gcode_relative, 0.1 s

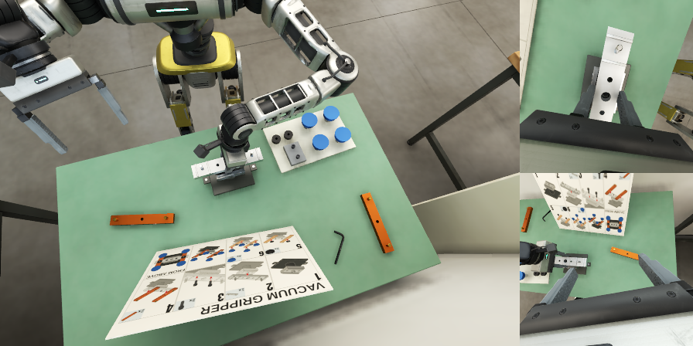R 429 -155 348, 52 24 -82, 42 -91 0, 110. L 426 79 113, 3 -22 -97, -99 -16 0, 40. Base. Camera 690 119 762, -32 8 -94, 13 99 4

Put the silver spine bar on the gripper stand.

T2 G91 G1 X-0.1 Y0.2 Z-2.2 A0.0 B0.0 C0.0 S29.6
